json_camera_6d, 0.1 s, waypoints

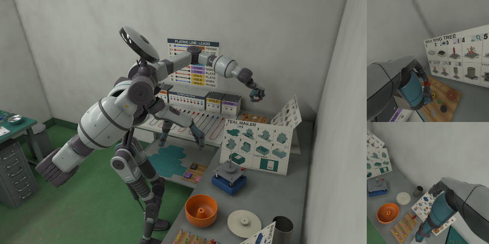R -10 80 960, 4 86 51, 99 2 -11, 119, tips 21 -14 152, 30 130 154, 6 130 155. L 543 -152 1923, 5 86 51, -86 29 -41, 3, tips 24 -41 133, 27 -73 135, 9 -56 78. Base. Camera 1127, -3 -86 -51
{"right": {"position": [-0.010, 0.080, 0.960], "rotation": [0.105, -0.509, 0.855, 0.994, 0.019, -0.111], "gripper": 0.119, "thumb": [0.021, -0.014, 0.152], "index": [0.030, 0.130, 0.154], "middle": [0.006, 0.130, 0.155]}, "left": {"position": [0.543, -0.152, 1.923], "rotation": [0.504, 0.418, -0.756, -0.863, 0.293, -0.413], "gripper": 0.003, "thumb": [0.024, -0.041, 0.133], "index": [0.027, -0.073, 0.135], "middle": [0.009, -0.056, 0.078]}, "base": [0.000, 0.000, 0.000]}

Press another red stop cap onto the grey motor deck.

{"right": {"position": [-0.009, 0.080, 0.960], "rotation": [0.107, -0.506, 0.856, 0.994, 0.026, -0.109], "gripper": 0.119, "thumb": [0.021, -0.014, 0.152], "index": [0.030, 0.130, 0.154], "middle": [0.006, 0.130, 0.155]}, "left": {"position": [0.504, -0.125, 1.856], "rotation": [0.372, 0.453, -0.810, -0.927, 0.224, -0.300], "gripper": 0.000, "thumb": [0.025, -0.049, 0.129], "index": [0.029, -0.064, 0.131], "middle": [0.009, -0.056, 0.078]}, "base": [0.000, 0.000, 0.000]}
